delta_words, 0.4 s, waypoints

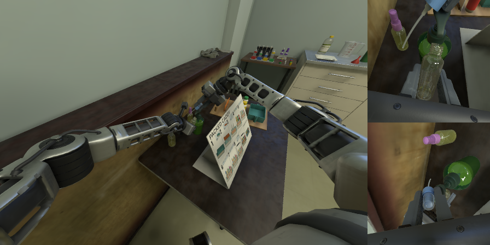R 74 345 516, -65 76 6, 76 65 -6, 20. L 38 437 469, 45 65 61, 76 9 -65, 29. Base. Head -19 41. Camera 528, 0 66 75, 100 0 0

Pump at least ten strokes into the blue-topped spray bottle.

R right 2 down 20 near 1 tipaway 0 close 20 L right 0 close 29 B500500500
